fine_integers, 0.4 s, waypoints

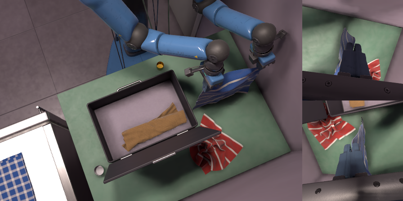R 478 105 273, 26 -9 -96, -96 -2 -26, 3. L 475 345 271, 25 22 -94, 97 1 26, 3. Base. Camera 674 -210 1339, -21 8 -97, 37 93 0
47848,10518,27305,-21194,21100,-3786,258,47507,34474,27074,21250,22190,5277,262,0,0,0

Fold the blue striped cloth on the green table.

43675,10493,24819,-21698,21526,-2987,0,43248,34443,24682,21813,22559,4531,0,-12,-2,0
